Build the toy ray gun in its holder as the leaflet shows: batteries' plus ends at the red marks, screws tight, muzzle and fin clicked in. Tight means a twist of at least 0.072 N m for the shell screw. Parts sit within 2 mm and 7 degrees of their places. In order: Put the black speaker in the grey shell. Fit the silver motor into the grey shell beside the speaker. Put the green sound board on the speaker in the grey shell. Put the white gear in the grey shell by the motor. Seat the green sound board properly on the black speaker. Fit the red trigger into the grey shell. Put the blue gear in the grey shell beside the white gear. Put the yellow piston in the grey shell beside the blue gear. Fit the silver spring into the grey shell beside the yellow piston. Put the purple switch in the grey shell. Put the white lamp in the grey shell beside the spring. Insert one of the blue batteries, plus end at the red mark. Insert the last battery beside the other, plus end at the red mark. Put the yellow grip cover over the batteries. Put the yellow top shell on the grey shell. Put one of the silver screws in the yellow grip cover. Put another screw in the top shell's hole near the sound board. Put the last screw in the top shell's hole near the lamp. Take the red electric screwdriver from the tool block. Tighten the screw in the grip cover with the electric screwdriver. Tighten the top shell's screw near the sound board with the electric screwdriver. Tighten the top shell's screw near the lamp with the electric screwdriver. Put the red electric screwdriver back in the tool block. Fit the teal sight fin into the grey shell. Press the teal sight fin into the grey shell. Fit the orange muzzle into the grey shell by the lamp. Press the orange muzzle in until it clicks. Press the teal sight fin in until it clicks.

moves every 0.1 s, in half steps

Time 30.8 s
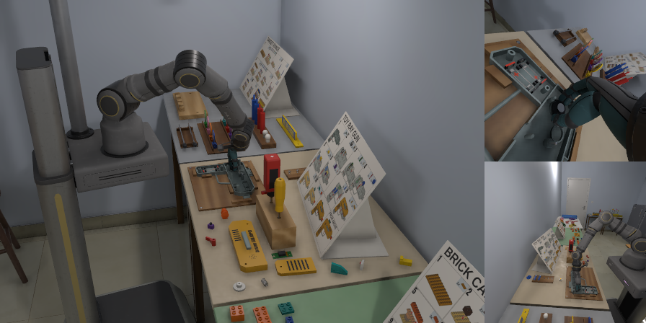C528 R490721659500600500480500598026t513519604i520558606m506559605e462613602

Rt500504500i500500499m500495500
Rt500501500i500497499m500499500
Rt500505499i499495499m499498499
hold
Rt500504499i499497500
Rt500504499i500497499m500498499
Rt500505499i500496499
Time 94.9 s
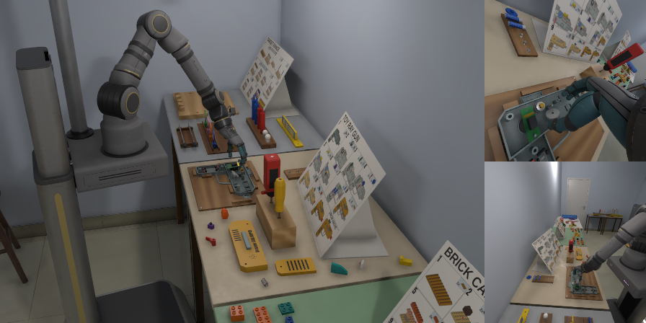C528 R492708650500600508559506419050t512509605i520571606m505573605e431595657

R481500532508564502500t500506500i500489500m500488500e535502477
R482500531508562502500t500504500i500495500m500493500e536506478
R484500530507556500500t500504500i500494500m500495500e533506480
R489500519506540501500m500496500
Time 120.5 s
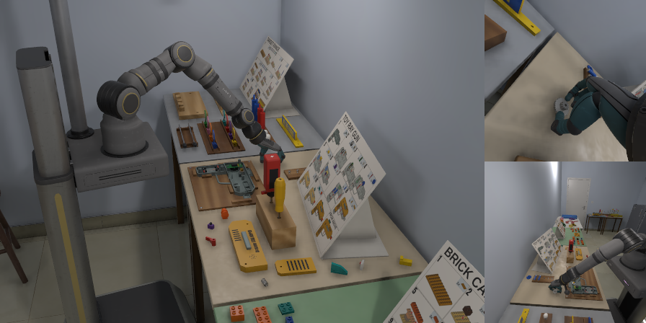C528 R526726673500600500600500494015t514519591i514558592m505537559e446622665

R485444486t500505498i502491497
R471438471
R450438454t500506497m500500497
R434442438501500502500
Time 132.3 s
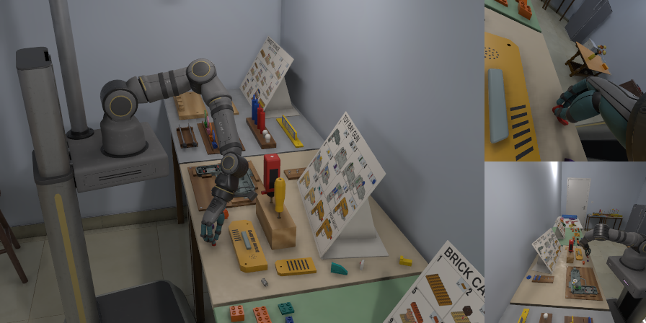C528 R476722551500600500433500426005t513531604i520548605m505548606e468627631

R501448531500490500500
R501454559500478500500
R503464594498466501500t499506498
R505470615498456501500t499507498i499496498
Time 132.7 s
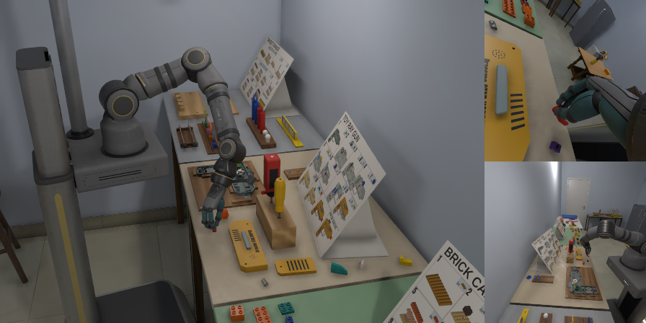C528 R477713559501600500440500420004t513531604i520548605m505548605e463620640

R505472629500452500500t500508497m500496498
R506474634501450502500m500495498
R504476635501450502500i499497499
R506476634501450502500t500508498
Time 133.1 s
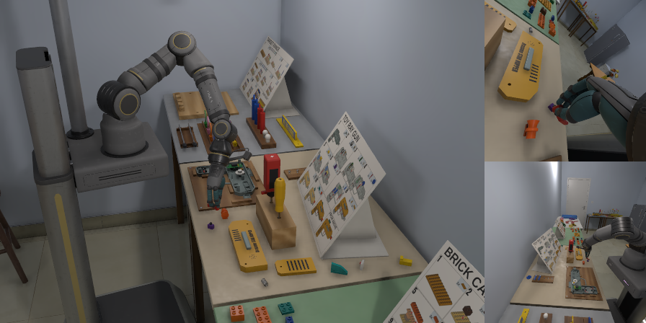C528 R478709581501600500466500406004t513531604i520547605m506548605e449612656

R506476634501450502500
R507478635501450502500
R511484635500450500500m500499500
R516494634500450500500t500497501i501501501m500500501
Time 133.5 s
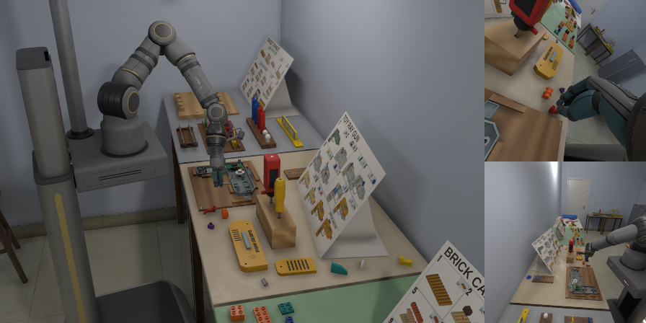C528 R479705604500600500494500400000t513537603i519545604m505544604e432606667

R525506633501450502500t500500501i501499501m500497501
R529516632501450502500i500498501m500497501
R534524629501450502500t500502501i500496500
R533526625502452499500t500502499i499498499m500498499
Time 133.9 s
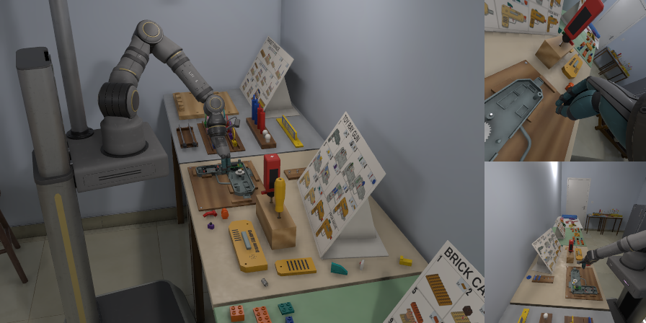C528 R483706623500600499520499402000t513535604i520545605m505543606e421608672

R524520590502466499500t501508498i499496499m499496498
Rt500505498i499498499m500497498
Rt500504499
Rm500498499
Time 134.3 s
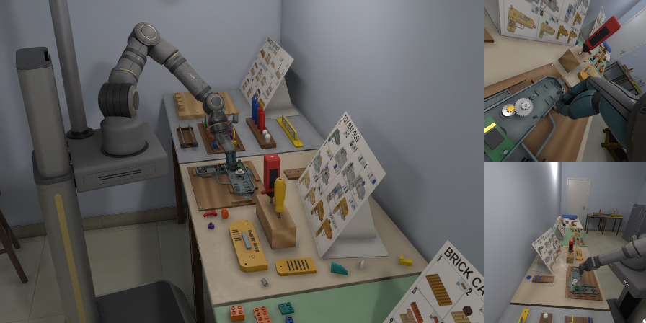C528 R487709638500600500537500407000t513536604i520543605m506542605e418610674

hold
Ri500499500
Rt500498501i501506502m499497498
Rt499482503i500520504m498490485
Rt499472502i497534501m499489470
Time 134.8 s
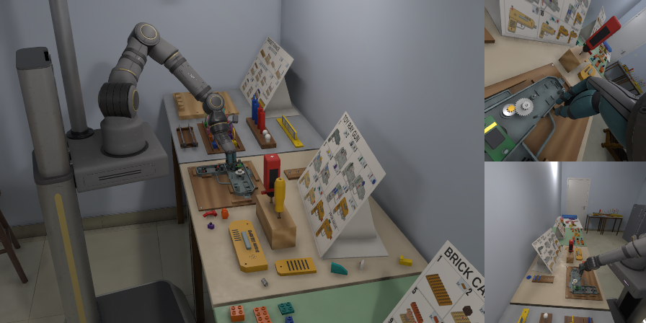C528 R487709638501600500537500407005t513527607i521555608m504535597e418610674

Rt499466500i495535498m500496463
Rt501469497i496525497m501504472
Rt500477496i495516496
Rt500487497
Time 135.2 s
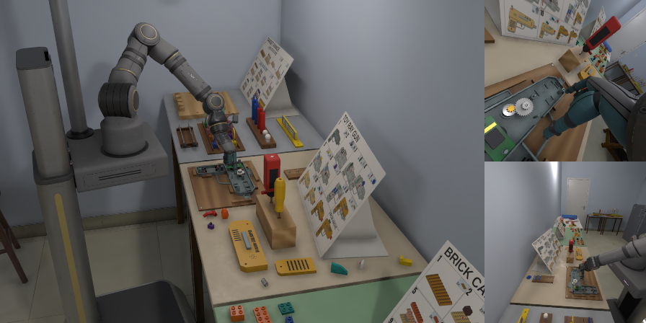C528 R487709638501600500537500407056t513493604i515587605m505536563e418610674

Rt500494498
hold
R500498493500504500500t500504501i499497501
R495494475498518501500t500510501i499491501
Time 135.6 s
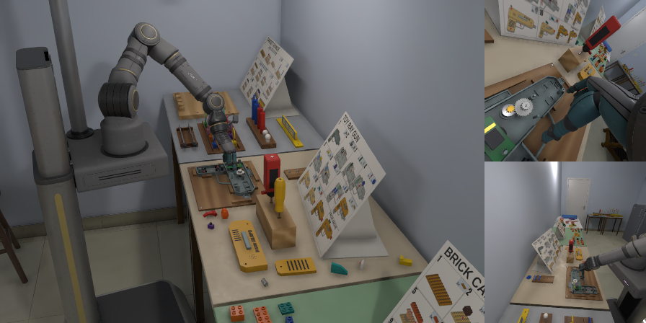C528 R487709637501600500536500407058t513492604i513588604m505536563e418610674

R490488449499536503500t500515501i500488501
R485482428501554504500t500513500i500488500
R482480413501564504500t500511500i500488500
R482482409501568504500t500512500i500487500
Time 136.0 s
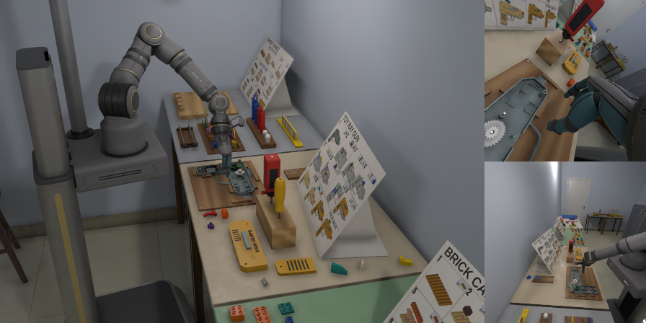C528 R484706625499600500507500400034t513507604i513572605m505536563e423609672

R481488407501568504500t500514500i500487500
R481496407501570504500t500512500i500488500
R479508408501570504500t500509500i500490500
R480520410501570504500t500502500i500495500
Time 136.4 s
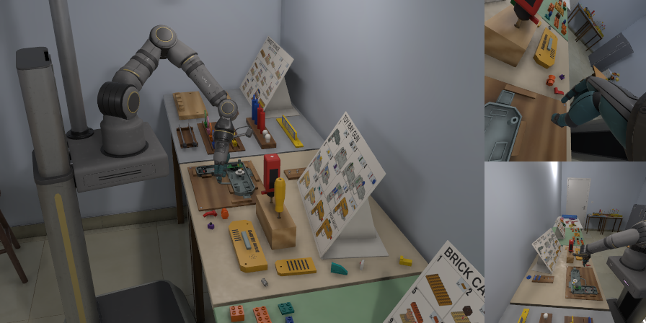C528 R481706610497600502467501406014t513520605i513558605m505536562e434611669

R480528410501570504500t500503500i500496500
R481536411502570503500t500501499
R481538414502568503500t500506499i500493499m500500498
R483536422502560503500t500501500i500499500m501500500
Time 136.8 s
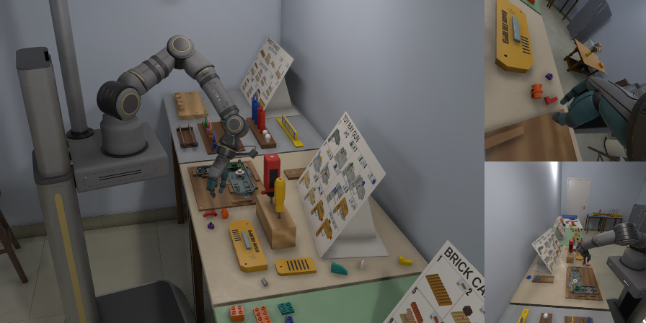C528 R478711597496600504436500423010t513522604i513555605m505536562e449617661

R485530435502550503500t500504500i500496499m500500499
R491520458501532502500t500499500i500502500m500500501
R494510477
R497504492500506500500
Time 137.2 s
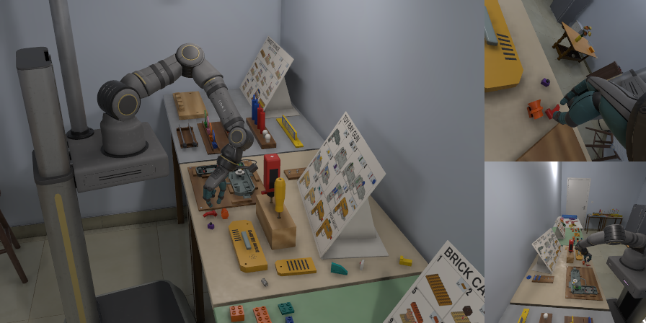C528 R476715589496600506420500440009t513524604i513554605m505536562e457622653

R499500498
hold
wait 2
R503512501494504494500
R504522502489510491500
